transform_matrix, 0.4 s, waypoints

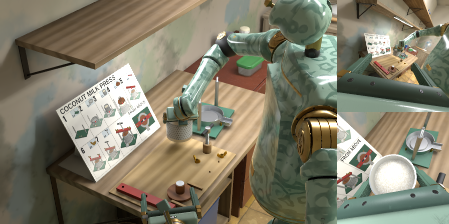R 373 -426 140, 12 -69 -72, -98 -17 0, 100. L 380 224 343, 16 -98 -7, -99 -16 5, 110. Base. Camera 322 1128 1175, 5 -84 -54, -100 -5 -2
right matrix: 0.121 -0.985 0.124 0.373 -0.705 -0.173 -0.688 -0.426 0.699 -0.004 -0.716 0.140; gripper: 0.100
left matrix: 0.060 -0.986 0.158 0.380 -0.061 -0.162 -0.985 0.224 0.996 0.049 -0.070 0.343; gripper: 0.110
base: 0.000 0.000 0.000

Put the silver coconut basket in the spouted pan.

right matrix: 0.234 -0.943 0.238 0.359 -0.673 -0.334 -0.660 -0.451 0.702 -0.006 -0.712 0.227; gripper: 0.090
left matrix: 0.060 -0.986 0.159 0.380 -0.061 -0.162 -0.985 0.225 0.996 0.049 -0.070 0.342
